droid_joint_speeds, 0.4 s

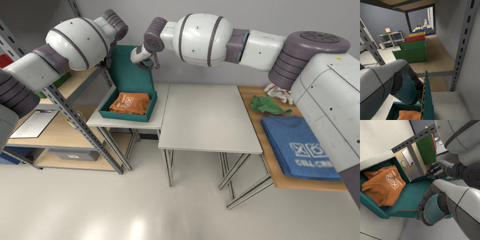R joints 118 15 -91 80 66 -44 -18, 900 175 239, 58 -10 -81, 17 99 0, 0, tips 20 47 153, 26 64 153, 7 66 153. L joints 108 35 -72 66 35 -110 131, 942 414 235, 33 11 -94, 27 -96 -2, 0, tips 21 -48 153, 29 -65 154, 6 -67 155. Torso joints 433. Base. Head 0 48. Camera 217 0 584, 67 0 -74, 0 -100 0

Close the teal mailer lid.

[-0.02, -0.01, 0.02, -0.06, 0.13, 0.06, -0.23, 1.00, 0.000, 0.000, 0.000, 0.000, 0.000, 0.000, 0.000, 0.000, 0.000, -0.04, 0.18, 0.01, 0.24, 0.01, 0.15, -0.20, 1.00, 0.002, 0.002, 0.002, 0.000, 0.000, 0.000, 0.000, 0.000, 0.000, 0.000, 0.000, 0.000, 0.000, 0.00, 0.00]
